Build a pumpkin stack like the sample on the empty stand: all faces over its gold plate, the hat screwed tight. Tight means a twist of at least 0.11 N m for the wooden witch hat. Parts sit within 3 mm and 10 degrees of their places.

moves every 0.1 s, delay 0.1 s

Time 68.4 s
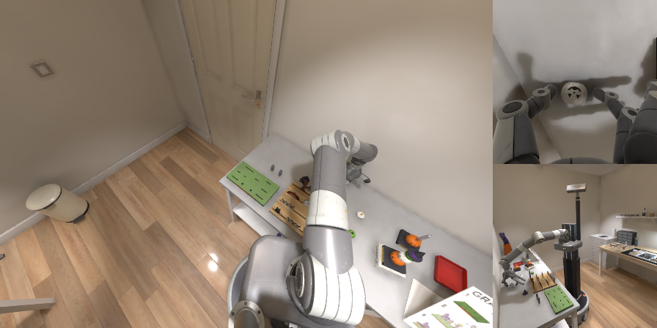C555 R648736381506599488413500451066t500455676i530624657m500544678r470623659e571615348

R499501500497500498500
hold
hold
R499500502t500503500m500497500
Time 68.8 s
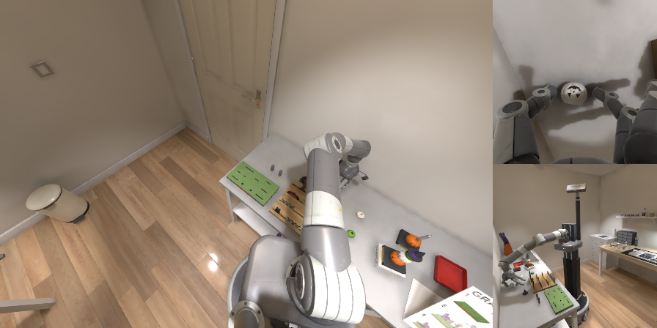C555 R648736381510598482413500451066t500455676i530624657m500544678r470623659e568619349

R498500503t500512500m500488500
hold
R500499501t500512500m500488500
R500496500503500502500t500502500m500496499r500501499
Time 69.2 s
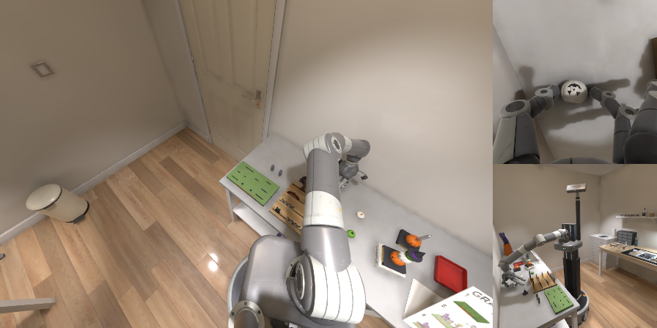C555 R647736382510598482413500451051t500462676i530624657m500536678r470623659e567619349

R501492499506500504500t500506499i500496504m500490498r500499501
R502492497511500508500t500510497i500493506m500483495r500495504
R503494496516500512500t500512497i500493506m500481495r500492506
R504496495518500513500t500514497i500492506m500481495r500491507
